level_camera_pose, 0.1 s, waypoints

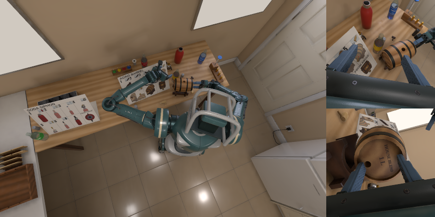R 352 1236 606, -100 3 0, -3 -100 2, 65. L 89 1001 592, 49 65 58, 77 0 -64, 91. Base. Camera 1380, 7 95 29, 100 -7 0
R588809401400503500497400502065 L522750398549565558577500436091 B500500500

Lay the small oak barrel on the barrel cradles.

R588809401400502499498400502074
